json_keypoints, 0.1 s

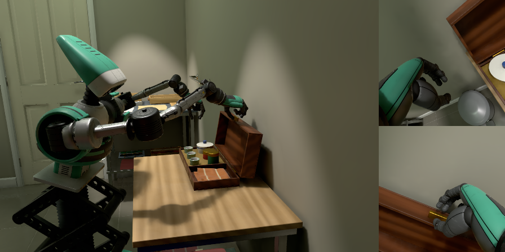R 684 191 238, 17 44 -88, 92 25 31, 23, tips 16 29 124, 24 67 125, 6 67 126, -10 40 66, -21 40 60. L 477 454 175, 0 0 -100, -95 -32 0, 24, tips 15 -27 124, 23 -67 126, 6 -66 125, -10 -40 66, -22 -39 59. Base. Camera 642 -1217 547, -12 96 -24, 99 11 -3
{"right": {"points": [663.5, 138.1, 343.6, 664.4, 186.0, 231.4, 704.0, 197.0, 244.8], "thumb": [15.5, 28.9, 123.6], "index": [23.7, 67.0, 125.4], "middle": [6.1, 67.1, 125.5], "ring": [-9.9, 40.1, 66.4], "little": [-21.1, 39.5, 59.6]}, "left": {"points": [476.4, 453.6, 294.9, 455.8, 446.9, 174.8, 497.7, 460.9, 175.0], "thumb": [15.2, -27.4, 124.5], "index": [23.3, -66.9, 125.6], "middle": [6.3, -66.3, 125.5], "ring": [-10.1, -40.1, 66.2], "little": [-21.6, -38.8, 59.5]}, "base": [0.0, 0.0, 0.000]}

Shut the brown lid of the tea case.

{"right": {"points": [664.5, 138.7, 341.4, 667.8, 187.1, 230.0, 702.0, 196.6, 241.5], "thumb": [14.5, 30.9, 124.6], "index": [23.7, 62.0, 125.4], "middle": [6.1, 62.1, 125.5], "ring": [-10.0, 40.2, 65.7], "little": [-20.8, 39.5, 59.7]}, "left": {"points": [477.0, 453.7, 294.5, 456.2, 446.9, 174.4, 498.4, 461.0, 174.6], "thumb": [15.1, -27.1, 124.8], "index": [23.2, -67.1, 125.6], "middle": [6.2, -66.5, 125.6], "ring": [-10.2, -40.2, 65.7], "little": [-21.1, -38.9, 59.2]}, "base": [0.0, 0.1, 0.000]}
